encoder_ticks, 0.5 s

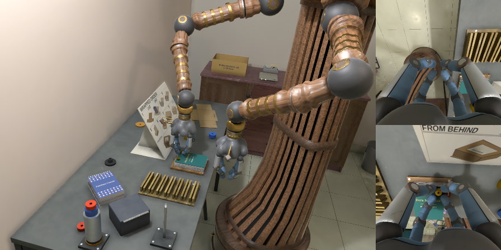R joints 19 75 -131 91 69 -51 -111, 564 -42 53, 1 0 -100, -96 -28 -1, 23, tips 0 -21 179, 21 0 179, 0 22 179, -22 0 179. L joints 59 81 -133 119 57 -58 -95, 470 288 133, 0 0 -100, 98 22 0, 22, tips 0 21 179, 20 0 179, 0 -20 179, -20 1 179. Torso joints 581. Base. Camera 985 1199 878, -30 -84 -46, -95 30 7
2266,2902,556,3086,2831,1470,788,23,0,-21,179,21,0,179,0,22,179,-22,0,179,2724,2969,530,3399,2695,1383,966,22,0,21,179,20,0,179,0,-20,179,-20,1,179,581,0,0,2048

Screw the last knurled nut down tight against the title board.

2280,2884,574,3082,2819,1449,756,11,0,-17,179,14,0,179,0,14,179,-17,0,179,2724,2968,530,3398,2695,1383,966,21,0,20,178,20,-1,178,0,-20,179,-20,1,179,581,0,0,2048
